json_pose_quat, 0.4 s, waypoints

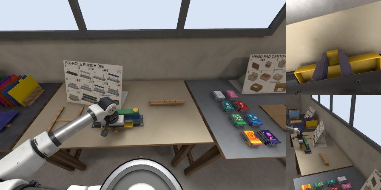R 558 142 23, 1 0 -100, 0 100 0, 23. Base. Camera 251 -3 614, 71 -2 -71, -3 -100 0
{"arm": {"position": [0.558, 0.142, 0.023], "rotation": [0.005, -0.002, 1.000, -0.001], "gripper": 0.023}, "base": [0.000, 0.000, 0.000]}

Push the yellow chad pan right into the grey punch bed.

{"arm": {"position": [0.579, 0.142, 0.023], "rotation": [0.005, -0.001, 1.000, -0.005], "gripper": 0.000}}
